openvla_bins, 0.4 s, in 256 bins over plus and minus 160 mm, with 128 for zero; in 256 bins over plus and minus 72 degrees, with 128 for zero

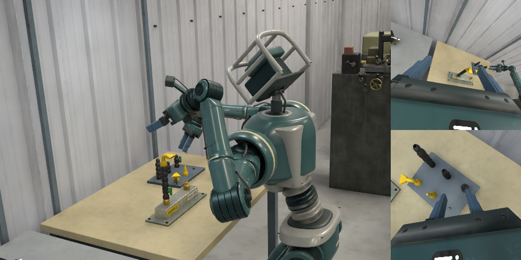R -58 84 2200, -46 89 4, -37 -23 90, 44. L -96 -36 1395, -63 30 71, 52 -51 68, 110. Base. Camera 790, -5 -96 -27

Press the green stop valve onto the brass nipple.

123 135 149 127 118 128 103 128 128 128 128 128 128 255 128 128 128
